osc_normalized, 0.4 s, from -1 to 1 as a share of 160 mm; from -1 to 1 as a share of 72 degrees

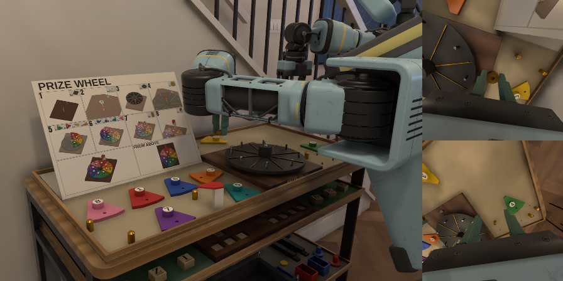R 519 -140 190, -1 0 -100, -26 -97 0, 50. L 592 120 95, 0 0 -100, 100 6 0, 25. Base. Camera -234 851 408, 73 -61 -30, -64 -77 2

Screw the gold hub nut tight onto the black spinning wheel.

[0.000, 0.000, 0.000, 0.000, 0.000, 0.000, 0.09, -0.690, -0.179, 0.141, 0.001, -0.002, -0.183, 0.76, 0.000, 0.000, 0.000]
